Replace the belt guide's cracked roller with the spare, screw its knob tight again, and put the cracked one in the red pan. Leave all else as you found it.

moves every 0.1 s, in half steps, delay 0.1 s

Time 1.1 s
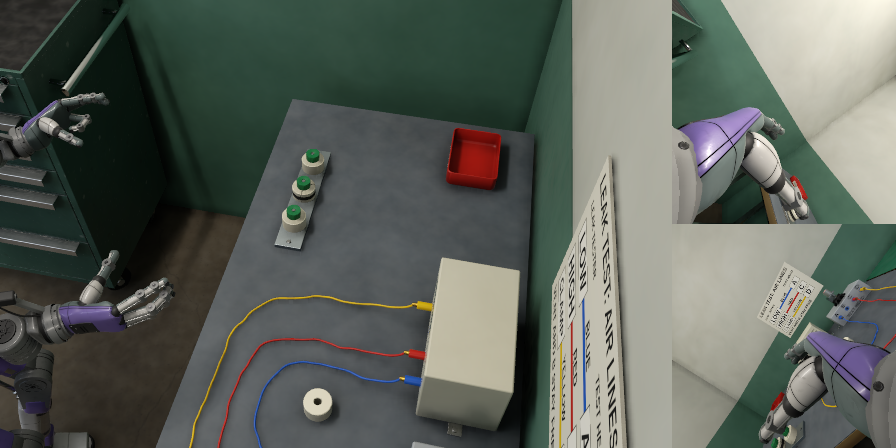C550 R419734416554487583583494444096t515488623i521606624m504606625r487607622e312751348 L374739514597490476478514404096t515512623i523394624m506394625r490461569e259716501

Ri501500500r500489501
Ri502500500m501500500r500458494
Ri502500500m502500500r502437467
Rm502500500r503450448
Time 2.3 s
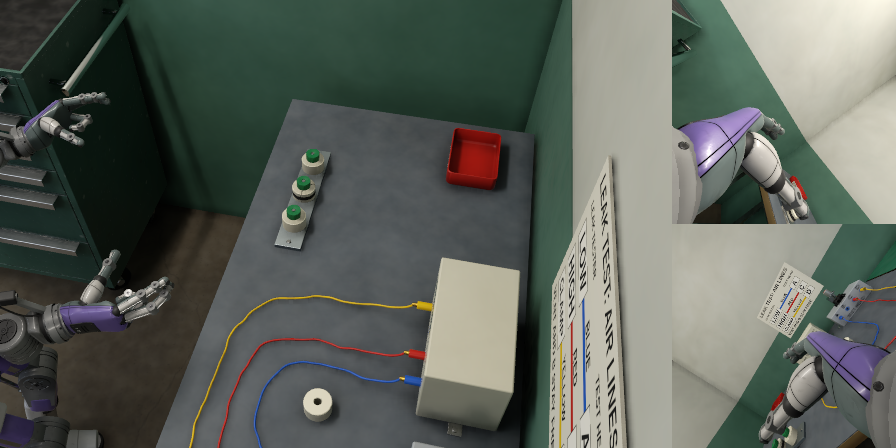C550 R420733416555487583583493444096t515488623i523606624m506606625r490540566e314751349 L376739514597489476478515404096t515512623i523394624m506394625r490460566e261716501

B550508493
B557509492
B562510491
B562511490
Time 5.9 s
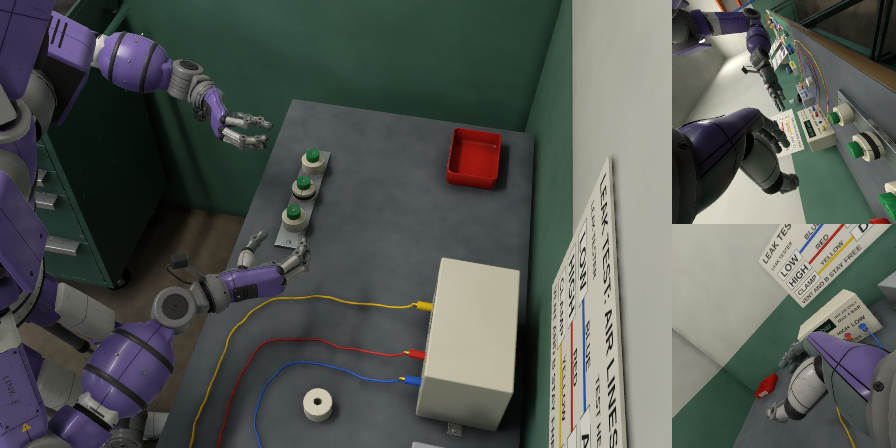C550 R477737435532515593595496468057t515511624i524583626m506583625r490540567e398738336 L464744509598517486513507599042t515482624i524425625m506425625r490460566e353707547

R503504508492492503500 L517502489571514504500
R502504505495494502500 L512500490548510503500
R502502505495494502500 L509500493535508503500
R502502505495494502500 L508500495535508503500
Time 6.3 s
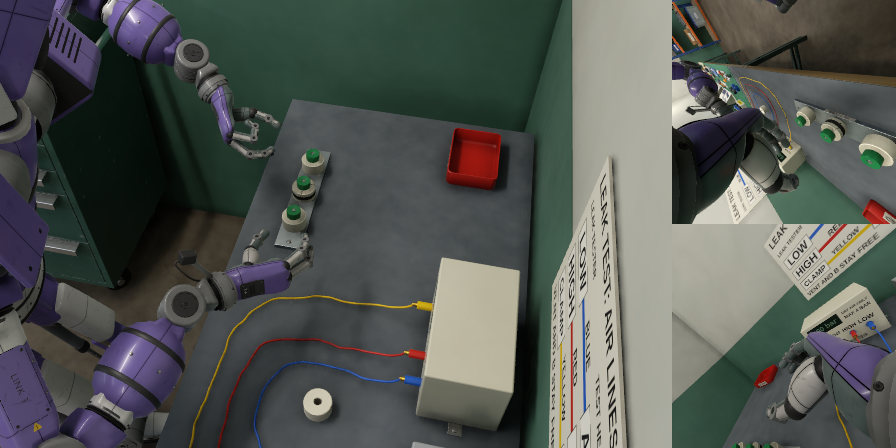C550 R478738436526521594597496474057t515511624i524583626m506583625r490540567e404734334 L467744507596526488523456587042t515482624i524425625m506425625r490460566e366685556

R502502505496496500500 L508502495535508503500
R502502505496496500500 L511502494540510502500
R502502507495494502500e526482493 L510502495547512505500
R503504508495492502500 L512502496552512505500
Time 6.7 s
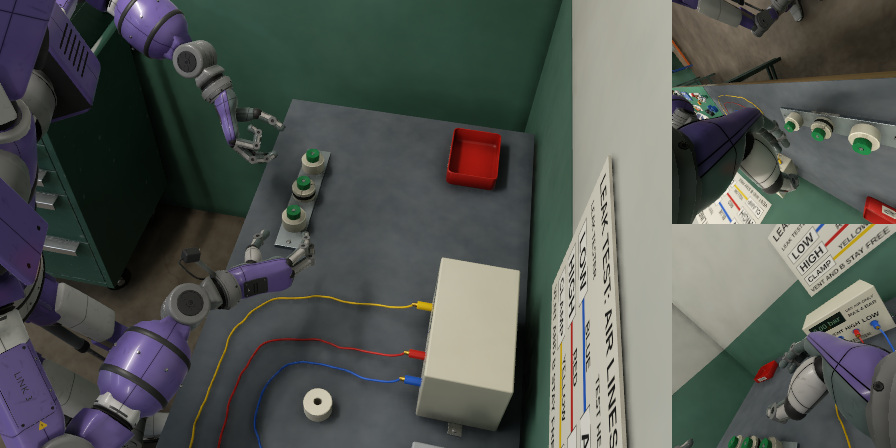C550 R478739438522524594597496478057t515511624i524583626m506583625r490540567e407732333 L469745505594531489529436571042t515482624i524425625m506425625r490460566e372681556

R504504506493492502500 L514502497555514506500e563470498
R505504510491490501500e540466492 L517502494570522507500
R506506513490490503500e553452490 L520502493582528510500
R508508514488488504500e559444492 L521504491587534514500
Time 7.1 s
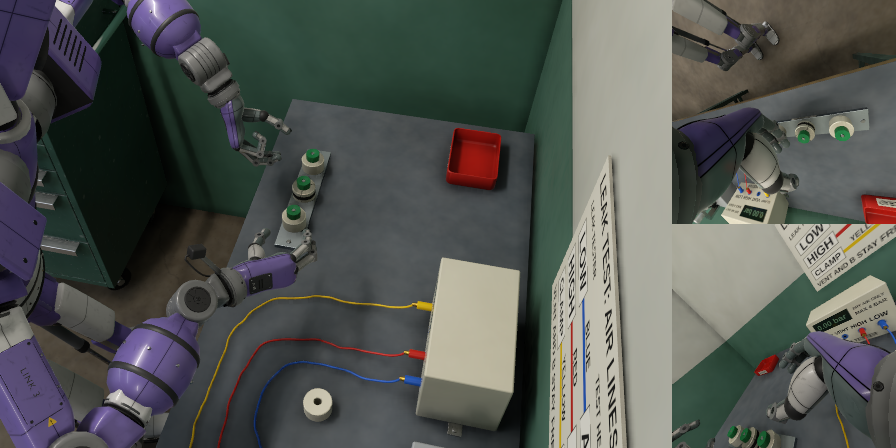C550 R478740440516529594599497484057t515511624i524583626m506583625r490540567e414727331 L472746504592539492540414533042t515482624i524425625m506425625r490460566e386674555

R506508511488488504500e560440495 L519504490587538518500
R506508511489488502500e558440499 L516504491585540520500
R506508511489488502500e554440504 L515504493582544521500e616464416
R506508513489488502500e550442509 L515504493579548524500e596476417
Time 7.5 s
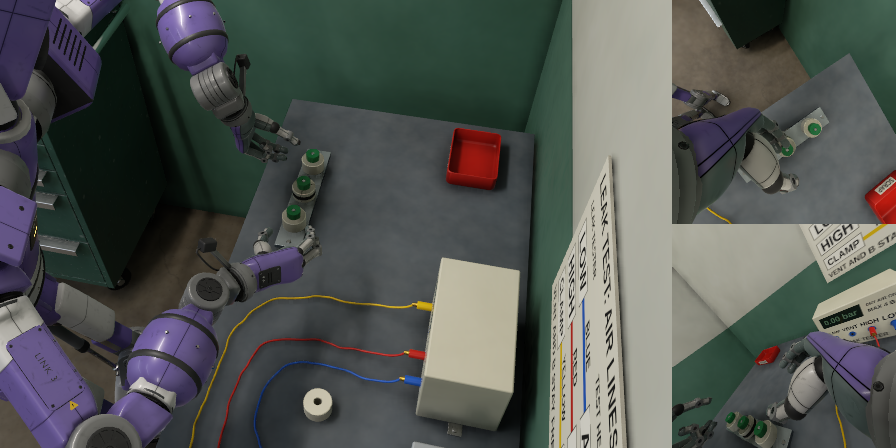C550 R479742442508537593600498493057t515511624i524583626m506583625r490540567e426715331 L476747503585553497549420465042t515482624i524425625m506425625r490460566e414662543

R506508513489488502500e549440512 L514506492578552526500e581496424
R504510512489488502500e546444515 L513506494572554525500e556522449
R506510513487488501500e542446518 L513506494567556528500e539532466
R505510515487488499500e538450523 L512508496564560529500e530526473
